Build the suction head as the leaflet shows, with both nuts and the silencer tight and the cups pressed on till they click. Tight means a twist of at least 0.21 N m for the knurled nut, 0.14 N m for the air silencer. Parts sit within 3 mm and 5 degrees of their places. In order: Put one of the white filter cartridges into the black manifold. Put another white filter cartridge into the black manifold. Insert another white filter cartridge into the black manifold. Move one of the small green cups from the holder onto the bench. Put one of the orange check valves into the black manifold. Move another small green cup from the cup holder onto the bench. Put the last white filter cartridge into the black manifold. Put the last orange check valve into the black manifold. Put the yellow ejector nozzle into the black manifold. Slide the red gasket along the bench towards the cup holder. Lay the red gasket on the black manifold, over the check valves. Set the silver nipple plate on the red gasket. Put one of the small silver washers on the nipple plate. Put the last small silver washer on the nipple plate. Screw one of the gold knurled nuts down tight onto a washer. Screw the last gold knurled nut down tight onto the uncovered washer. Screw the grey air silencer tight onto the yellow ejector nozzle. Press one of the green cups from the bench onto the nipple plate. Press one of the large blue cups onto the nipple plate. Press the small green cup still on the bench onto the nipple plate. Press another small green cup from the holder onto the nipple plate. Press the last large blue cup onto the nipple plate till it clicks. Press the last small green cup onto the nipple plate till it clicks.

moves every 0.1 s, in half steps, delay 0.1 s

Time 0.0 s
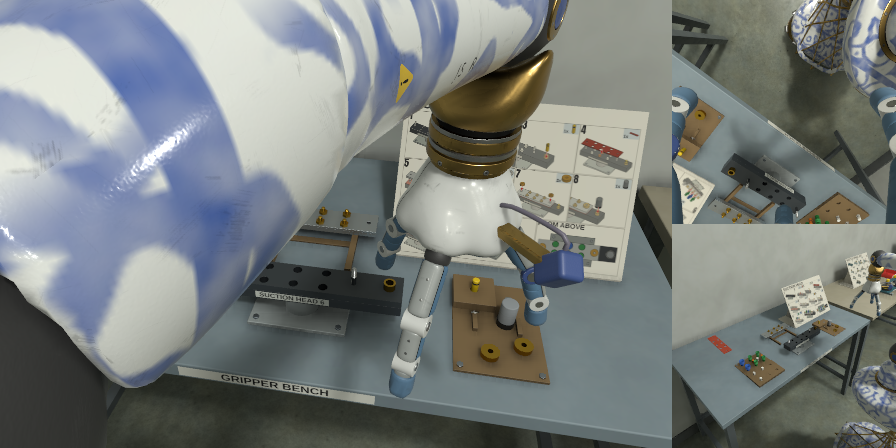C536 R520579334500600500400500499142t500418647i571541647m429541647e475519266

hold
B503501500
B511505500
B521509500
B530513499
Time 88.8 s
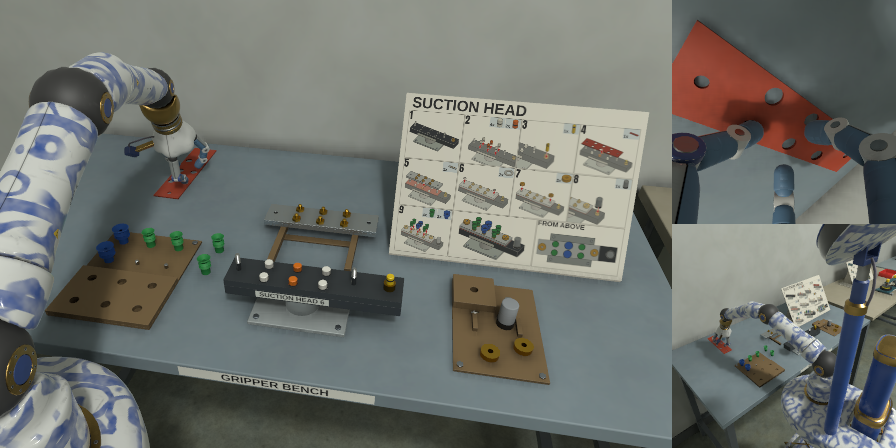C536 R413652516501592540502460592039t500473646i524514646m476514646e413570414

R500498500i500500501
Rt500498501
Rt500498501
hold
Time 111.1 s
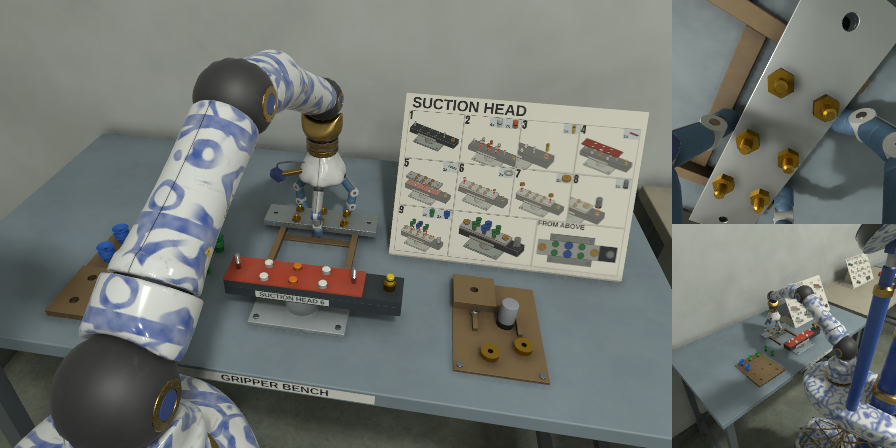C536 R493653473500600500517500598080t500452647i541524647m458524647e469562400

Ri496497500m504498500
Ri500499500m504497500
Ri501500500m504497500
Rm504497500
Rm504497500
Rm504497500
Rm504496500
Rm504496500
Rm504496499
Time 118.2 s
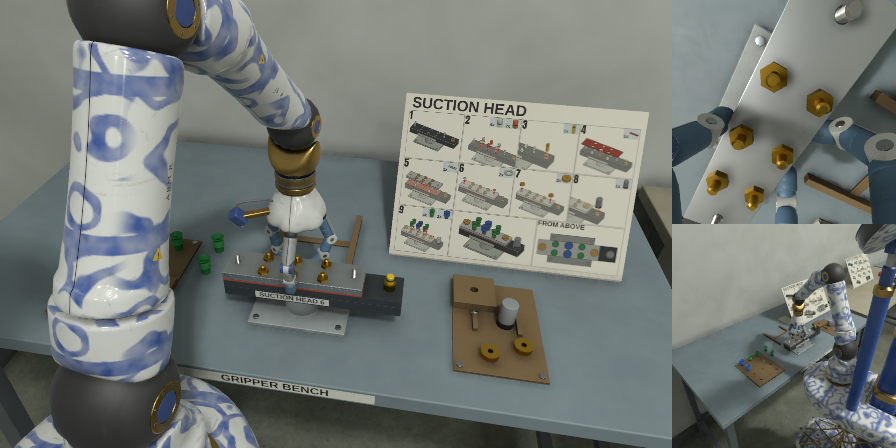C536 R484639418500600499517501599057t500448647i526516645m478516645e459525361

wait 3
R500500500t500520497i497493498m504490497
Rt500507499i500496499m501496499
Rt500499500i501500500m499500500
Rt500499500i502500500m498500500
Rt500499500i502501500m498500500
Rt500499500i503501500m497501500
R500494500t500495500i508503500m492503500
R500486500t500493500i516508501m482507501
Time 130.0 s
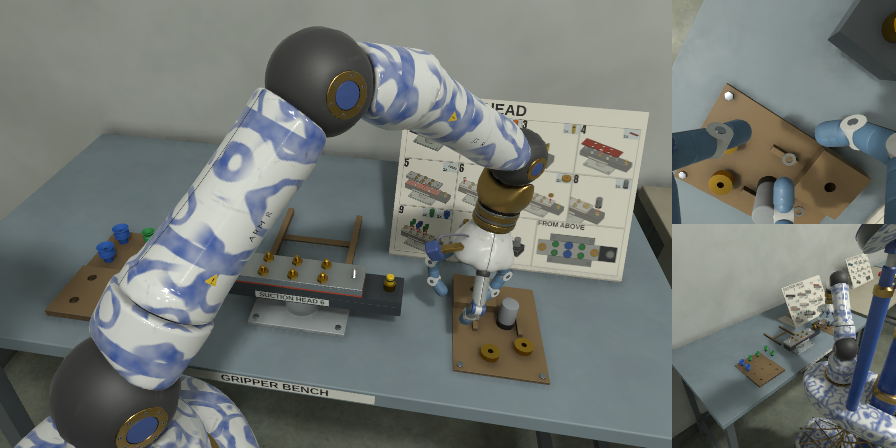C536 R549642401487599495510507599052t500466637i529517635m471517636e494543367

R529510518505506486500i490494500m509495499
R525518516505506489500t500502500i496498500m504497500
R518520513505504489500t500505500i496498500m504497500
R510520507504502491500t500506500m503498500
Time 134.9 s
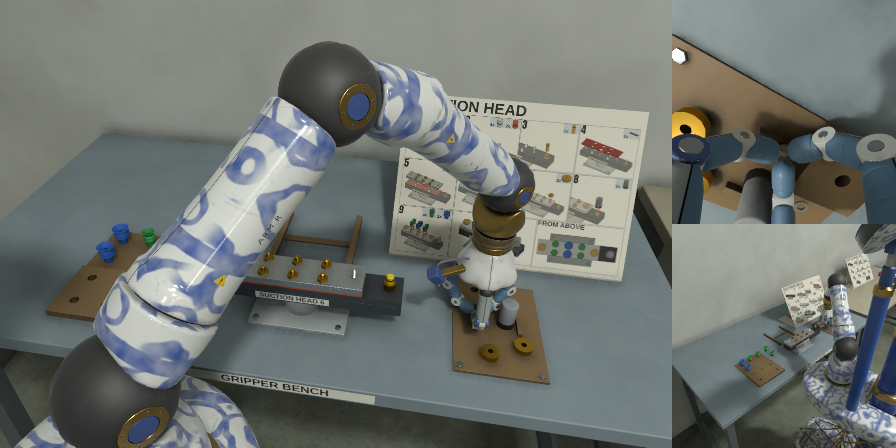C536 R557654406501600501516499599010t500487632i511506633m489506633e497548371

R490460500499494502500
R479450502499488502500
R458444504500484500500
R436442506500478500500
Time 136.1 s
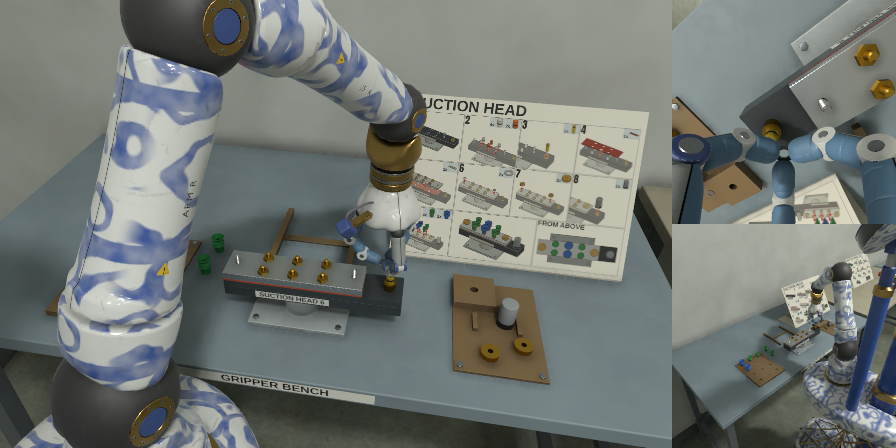C536 R515630409501600501471499596010t500487632i511506632m489506633e470526357

R455504504499490502500
R473508503
R486508502499498502500
R493504500
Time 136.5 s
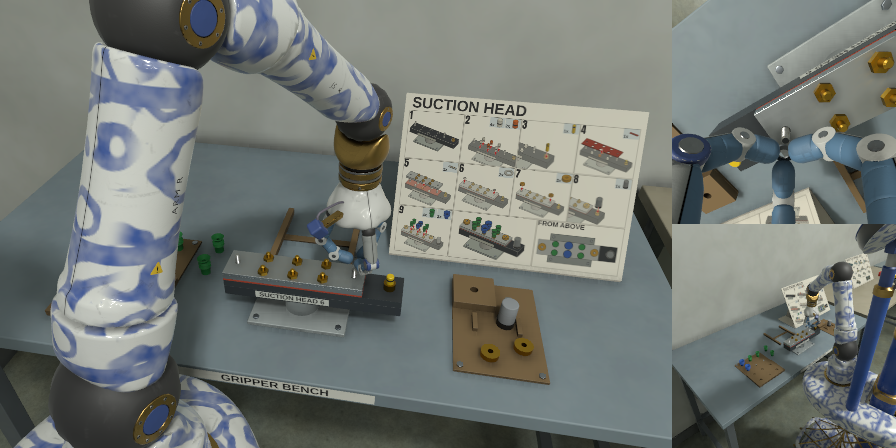C536 R507631410500600500466500594010t500487632i511506632m489506633e466525355

hold
hold
Ri495497497m507498495
hold
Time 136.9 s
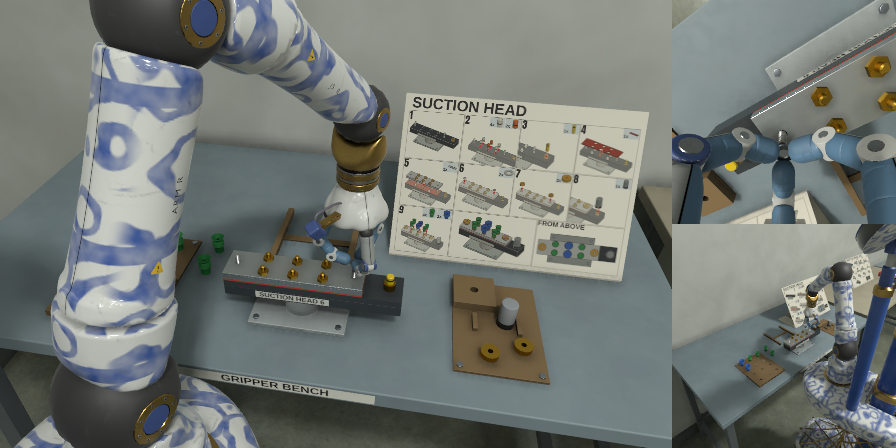C536 R506631410500600500466500594010t500487632i511506632m489506633e466525355

R500500500
R501504498
R500506497
R500508497
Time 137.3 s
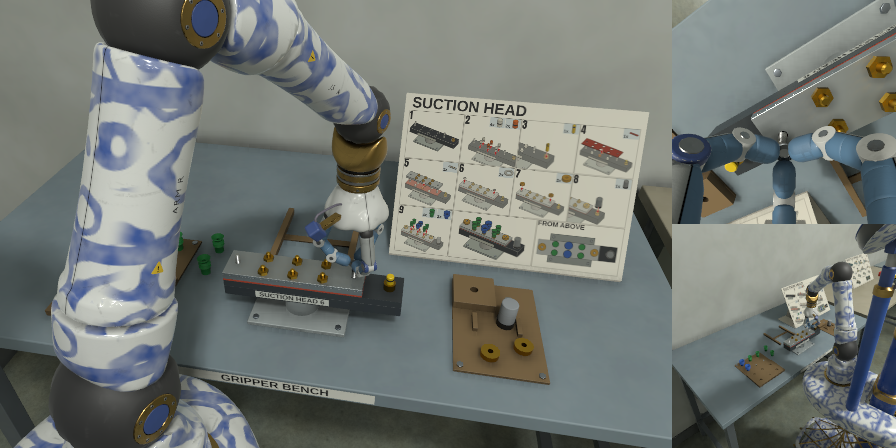C536 R506632410500600500466500594010t500487632i512506633m489507632e466525355

R500508500
R500510500
R500510500
R500508500
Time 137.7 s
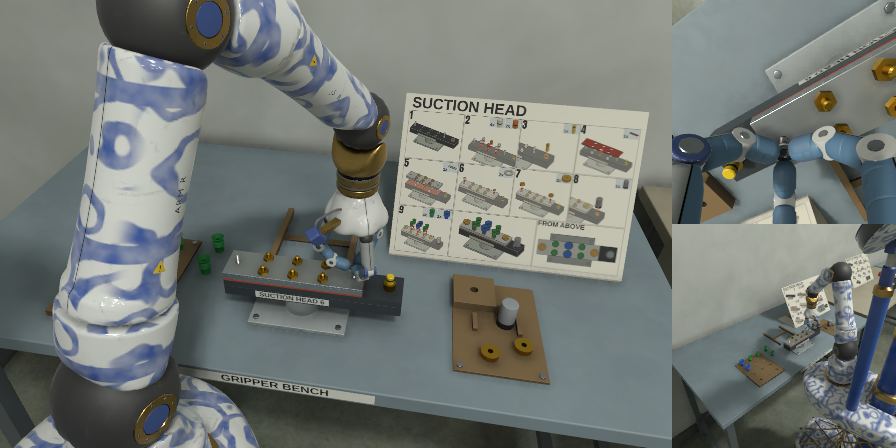C536 R506634410500600500466500594010t500487632i512506633m489507632e466525356

R500510500m505497496
R498510499
R498510499
R500510500
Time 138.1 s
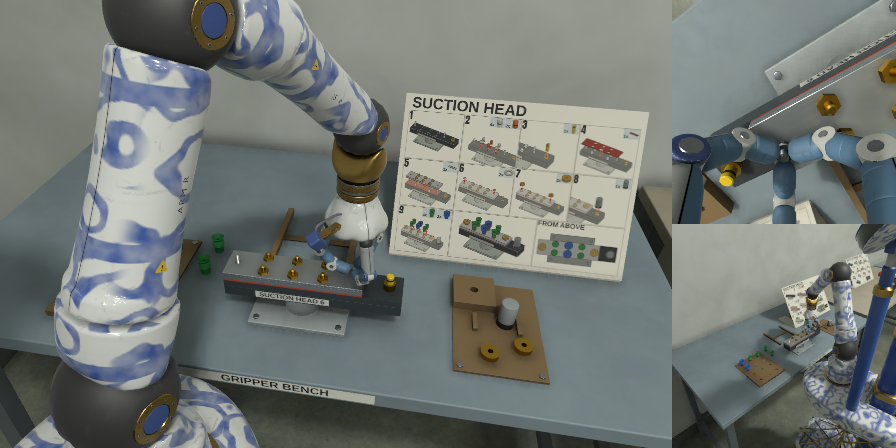C536 R506636410500600500466500594010t500487632i511506633m489507632e467525357

R500508500
R500504500
hold
hold
Rt500503499i496497497m504497498
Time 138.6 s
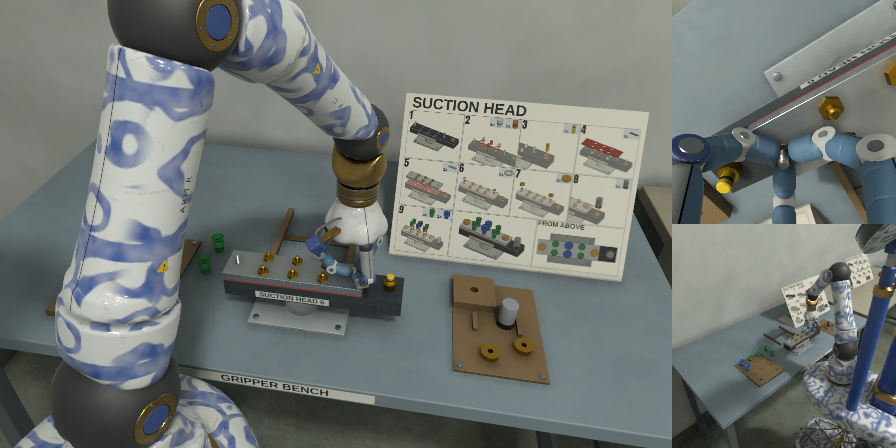C536 R506638410500600500466500594010t500487632i511506633m489507632e468526358

Rt500501499i498499499m501499499
Rt500499500i501500500m499500500
Rt500498500i501501500m499501500
Rt500497500i502501500m498502500
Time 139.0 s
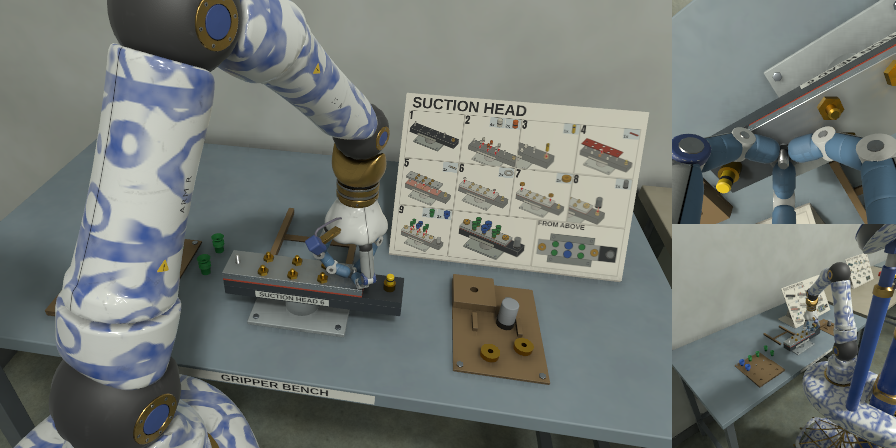C536 R506637410500600500466500594010t500487633i511506633m489507632e468526358

Rt500495500i505503500m495503500
R500494500t500490500i509506500m490505500
R500488500t500486500i513508500m487507501
R500478500t500485503i515509504m485509506
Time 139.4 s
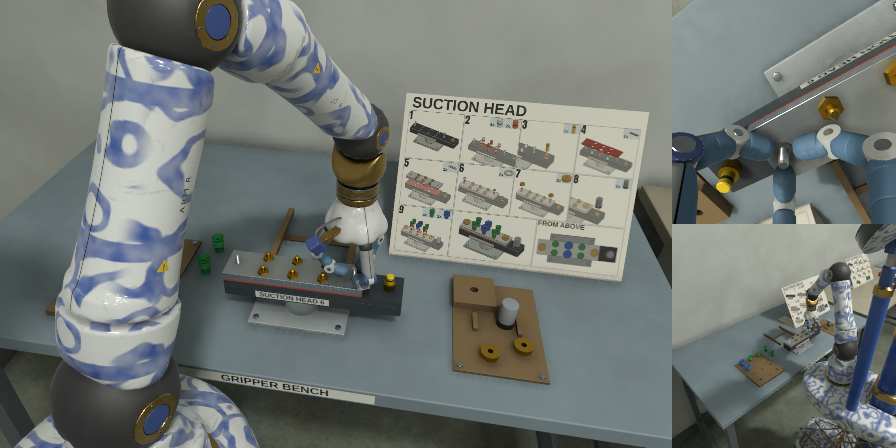C536 R506637410500600500466500594021t500481633i516509633m484510632e467526357

R503470500t500486508i516509511m485509512
R517462500498500503500t500485513i514508513m486508513
R537456500495498504500t500490510m491505508
R566458501494496505500
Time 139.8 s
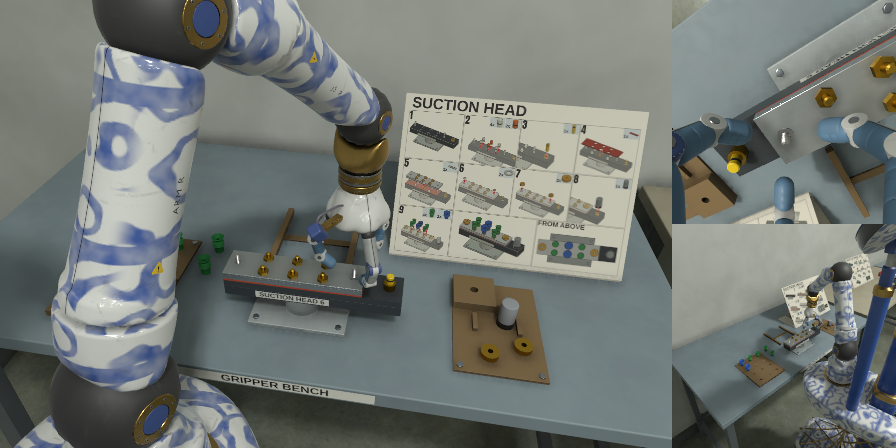C536 R508631410499600500466500594064t500462641i535520643m465520643e466525355

R588466502491496506500
R605480502490498507500
R610490501487496508500t500498500
R610502501487496508500
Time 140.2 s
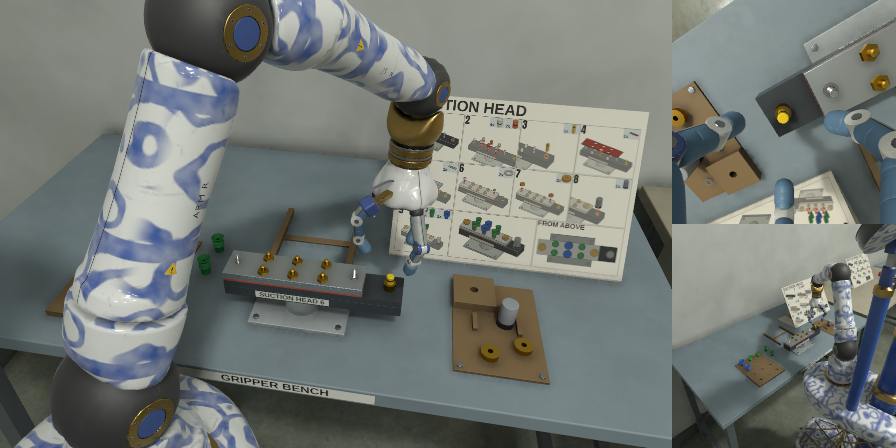C536 R525623410495600493463504593073t500457647i539522647m461523646e475529361

R612510502487496508500
R610522501489496509500
R608534502489496509500
R599550500490496507500
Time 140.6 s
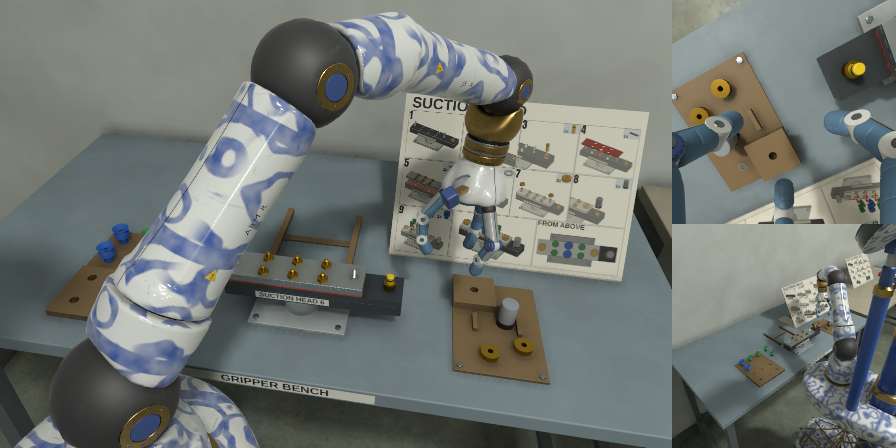C536 R548624409488598484460510591074t500455647i539522647m461523647e493545371

R586564501491496506500
R560568502493496502500
R538566503496496502500
R519554501497498500500
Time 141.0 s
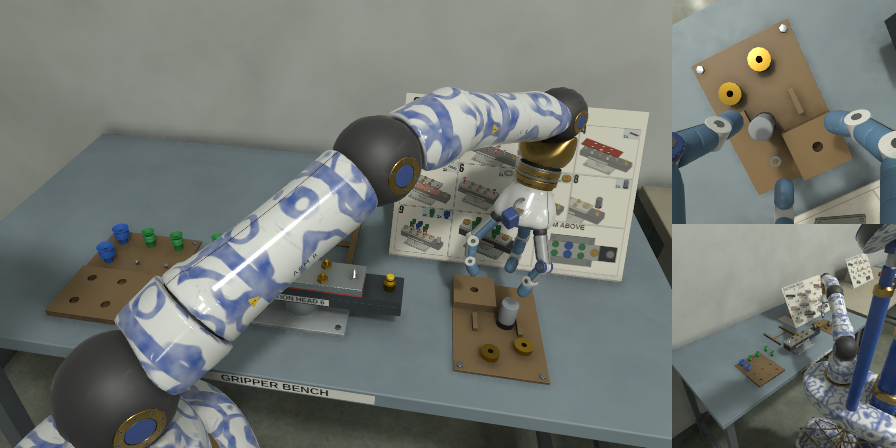C536 R565634409483596477457514589074t500455647i539522647m461523647e510571377

R509538501
R502518501500500500500
R500506500500500500500
hold
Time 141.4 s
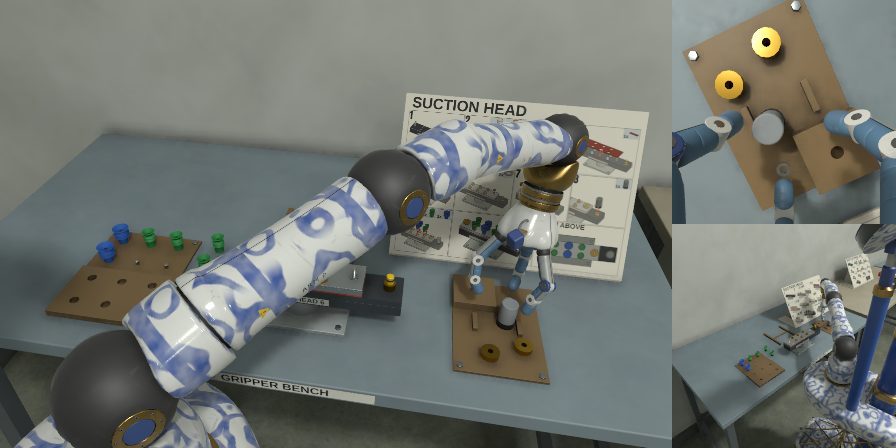C536 R568644409482595475456515588074t500455647i539522647m461523647e513579378

hold
hold
R498504499
R497508498
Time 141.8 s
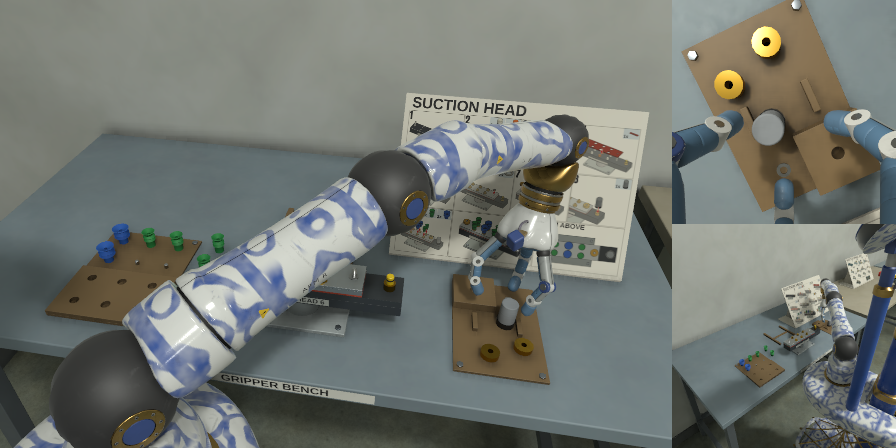C536 R568645409482595475456515588074t500455647i539522647m461523647e513579378

R497510498501500498500
R500508497
R501508498
R502510501
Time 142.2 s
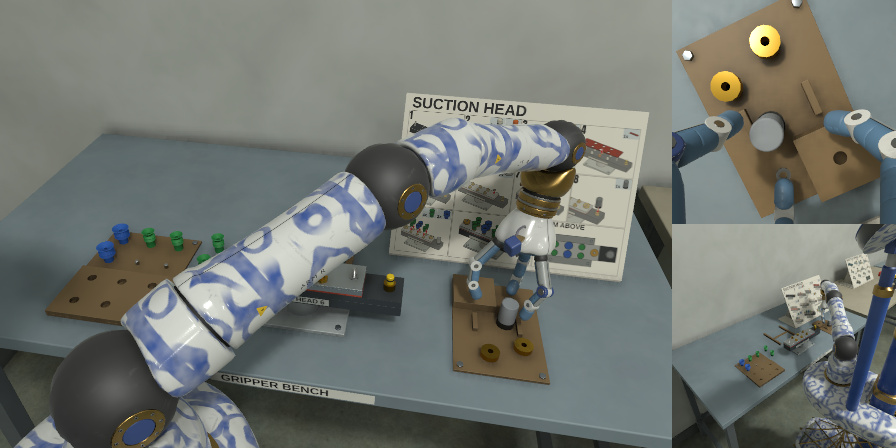C536 R568647408483595475456515588074t500455647i539522647m461523647e512577378

R500510500
R500508500
R500508500
R500510500
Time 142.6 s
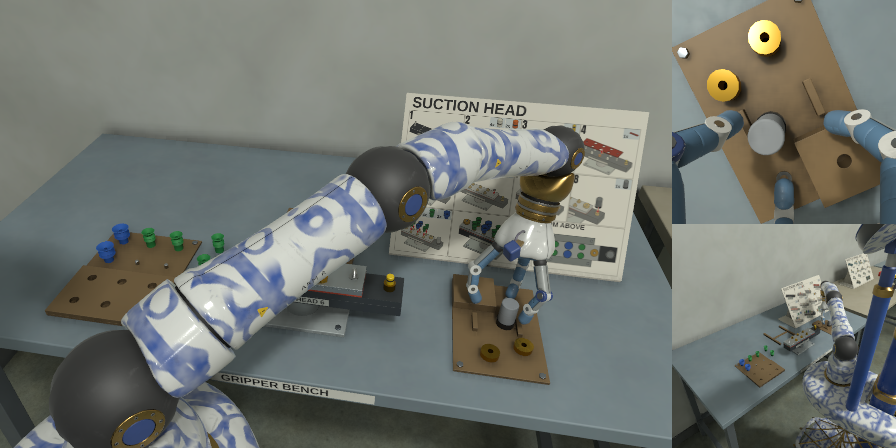C536 R568649409483595475456515588074t500455647i539522647m461523647e513578378

R500510500
R500508500
R500498500
hold
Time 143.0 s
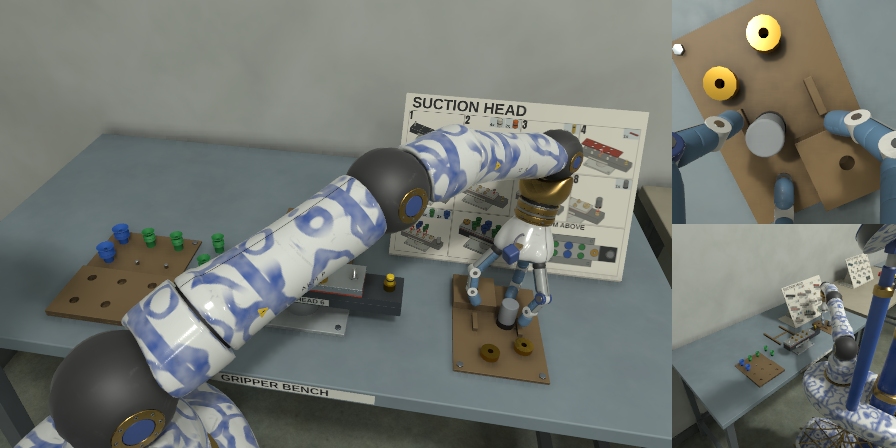C536 R568650409483596476456515589073t500455647i539522647m462522646e513578378

hold
R498500499
hold
hold
hold
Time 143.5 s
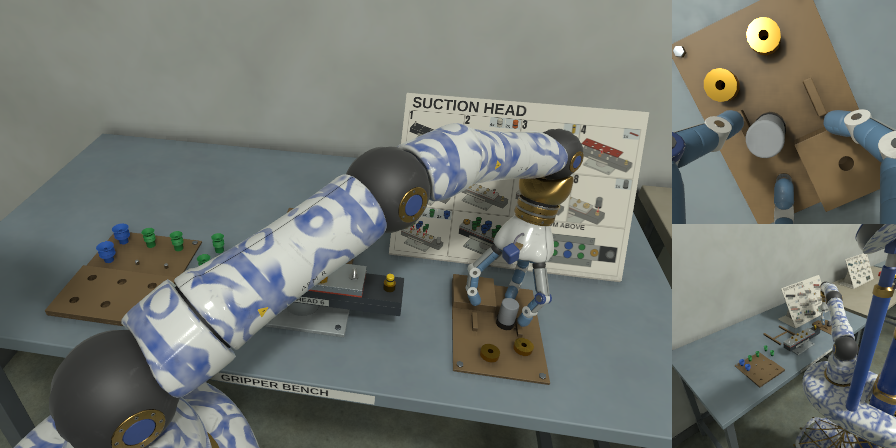C536 R568650409483595476456515588074t500455647i539522647m461522646e513578378

R502500501
R503502502499502502500
R506502502
R508502503
R512502507
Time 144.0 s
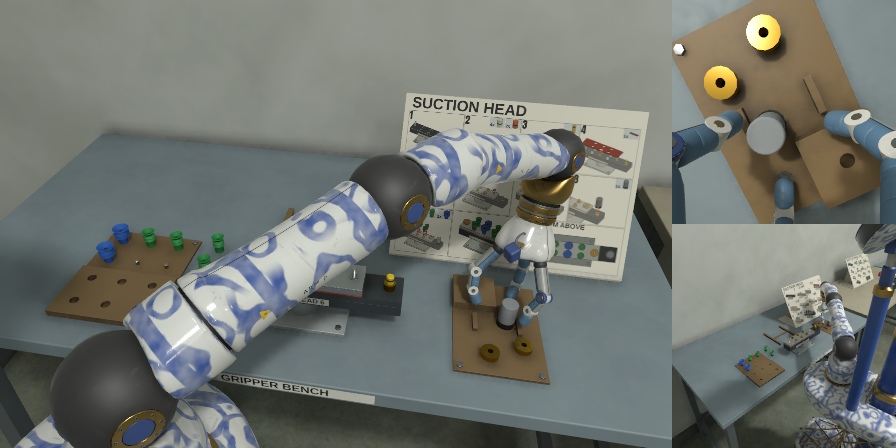C536 R569650409482595475456515589073t500455647i539522647m462522646e514581378

R514502508
R511502508m498500501
Re511580498
Rm498501500
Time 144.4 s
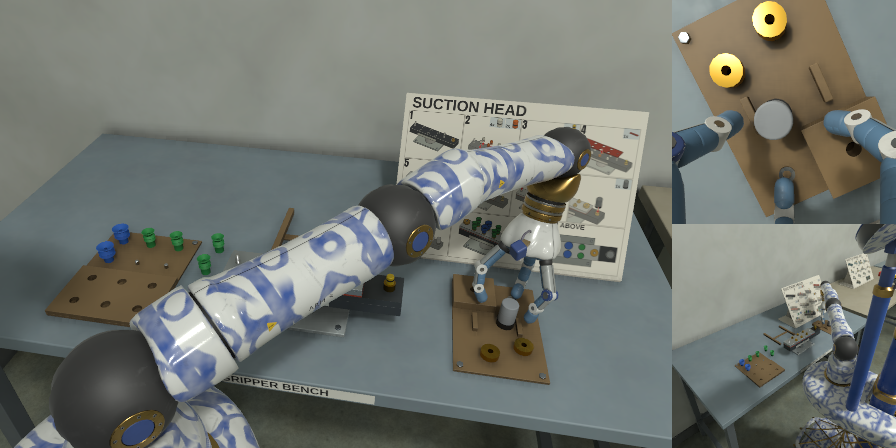C536 R571650410482595475457515589073t500455647i539522647m462522647e516593379

hold
hold
R498502499
hold
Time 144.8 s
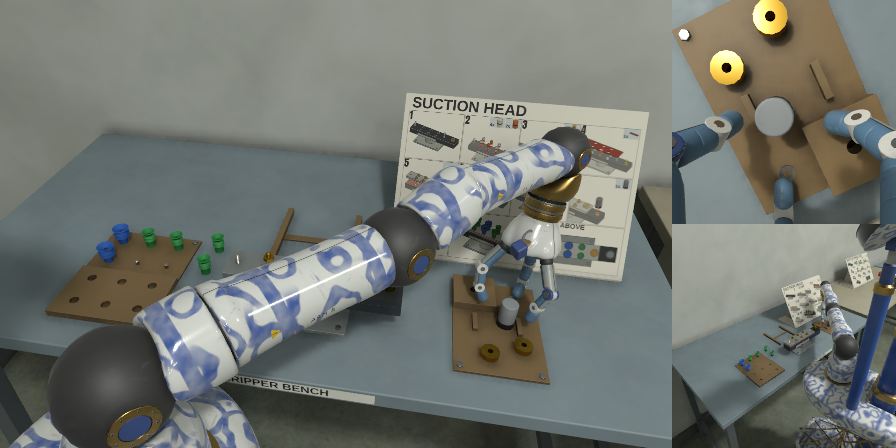C536 R571650410483595476457515589073t500455647i539522647m461522646e517599378

R498498499
R498494499
R498486499
R497480498500498500500m501500500e502508501
R497478498e503510500
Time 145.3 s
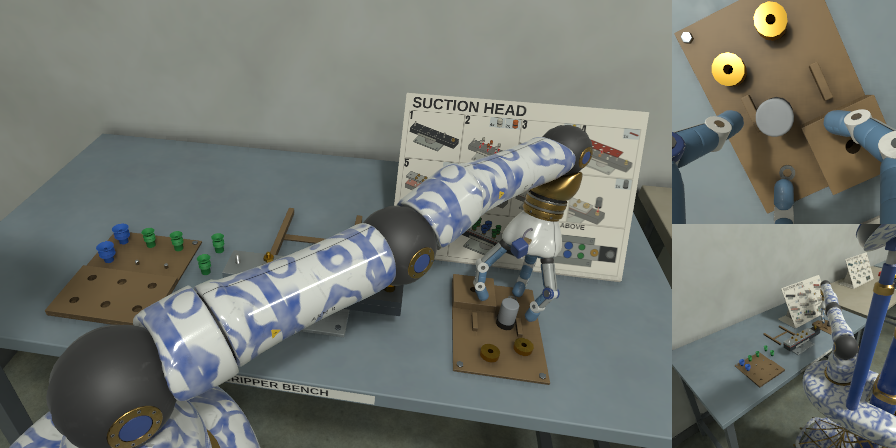C536 R571649410482595475457515589074t500455647i539522647m460523646e517598378

R498480499e501496498
hold
R498496499
R500500500
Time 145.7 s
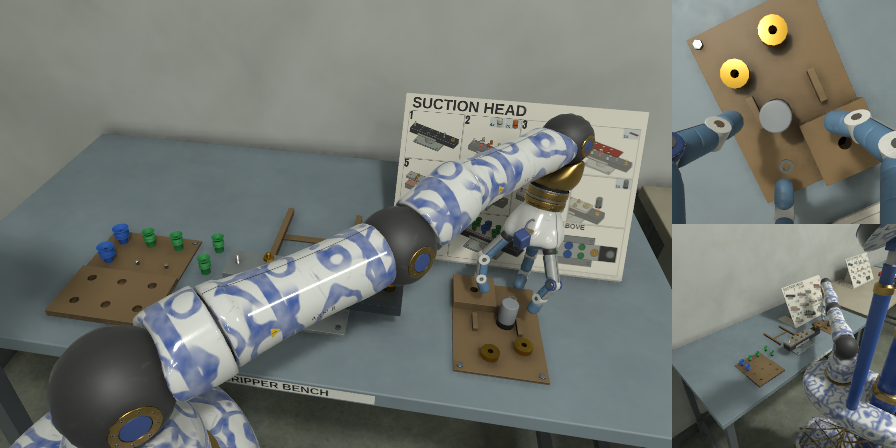C536 R571645410483595475456515588074t500455647i539522647m461523646e517598378

hold
hold
hold
hold
R504500501501498498500
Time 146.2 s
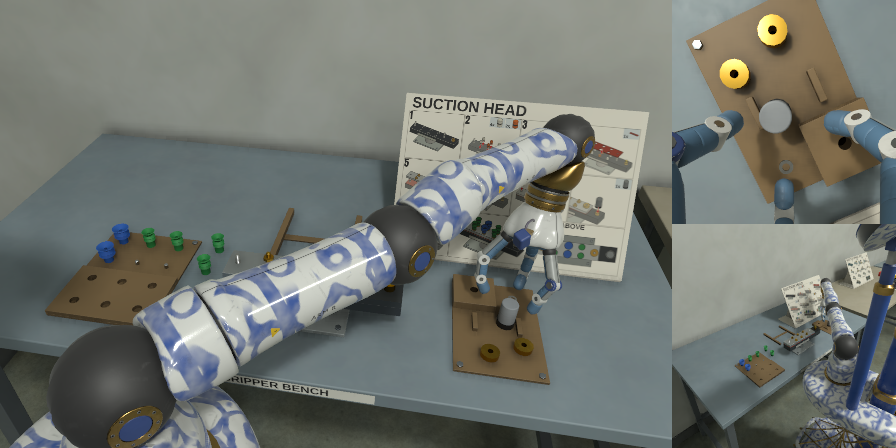C536 R571645410482595475456515588074t500455647i539522647m461523646e517598378

R510500503504494498500e498460503
R512500501504492498500e491432499
R508500499505490496500
R505502496508486496500
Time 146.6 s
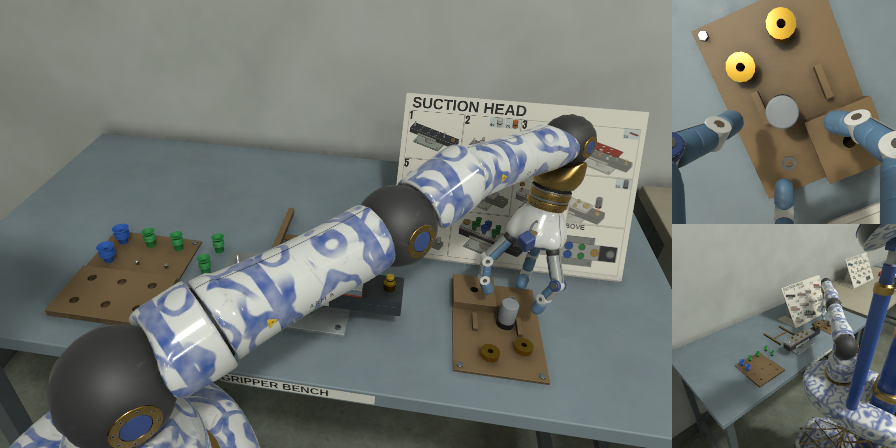C536 R573645410485596477452513587074t500455647i539522647m461523646e516591378

R498500493508486496500
R493500490505488496500
R490502490505490496500
R490502490504492498500
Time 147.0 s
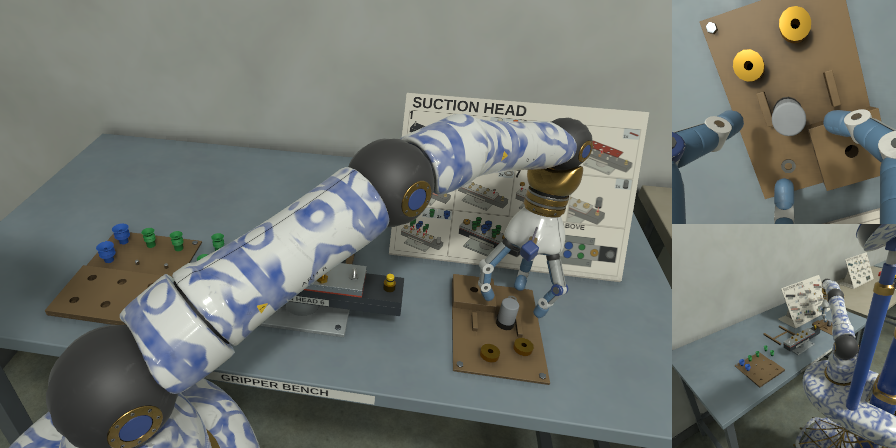C536 R572646409489597480444511582074t500455647i539522647m461523646e513575376

R493498492501496498500
hold
hold
R500500500
R499506502500498500500
